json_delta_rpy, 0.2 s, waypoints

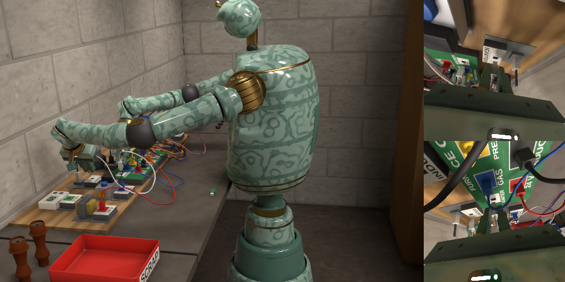R 527 94 80, 1 57 -82, -100 2 0, 15. L 613 176 81, 1 -57 -82, 100 -1 2, 15. Base. Camera -125 1532 641, 20 -93 -31, -98 -20 -4

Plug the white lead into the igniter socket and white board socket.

{"right": {"position": {"x": -0.2, "y": 0.1, "z": -2.3}, "grip": 0.00}, "left": {"position": {"x": -0.4, "y": -0.4, "z": -3.6}, "rotation": {"roll": 0.2, "pitch": 0.0, "yaw": 0.0}, "grip": 0.00}, "base": {"forward": 0.2, "left": 0.0, "turn_left": 0.0}}
